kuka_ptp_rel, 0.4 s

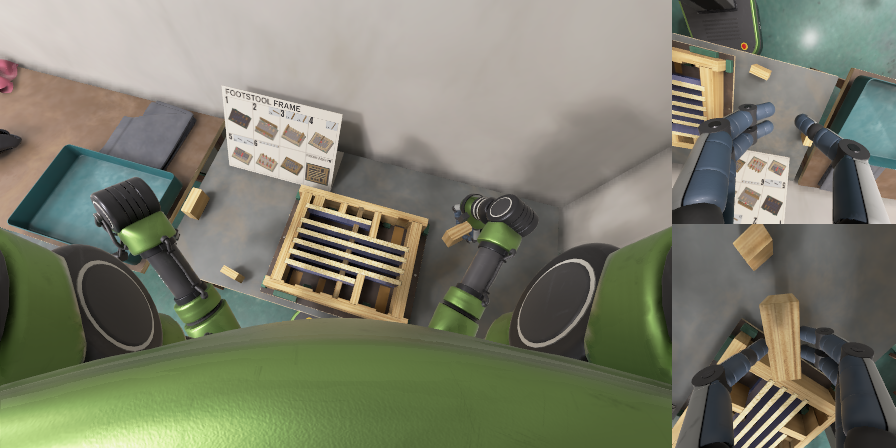R joints 32 -14 117 27 -79 119, 384 -378 979, -2 -14 -99, -89 -44 9, 30, tips 0 -24 145, 12 23 147, -12 23 146. L joints 31 -14 140 -30 -97 -141, 304 418 1114, 0 0 -100, 15 99 0, 22, tips 0 21 146, 12 -18 146, -12 -19 147. Torso joints 799. Base. Head 0 69. Camera 88 0 1778, 36 0 -93, 0 -100 0

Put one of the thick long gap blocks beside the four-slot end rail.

R: PTP_REL {A1 -14.70, A2 -1.13, A3 0.07, A4 1.69, A5 -2.75, A6 -9.30}
R: GRIP(14.9)
L: GRIP(21.5)
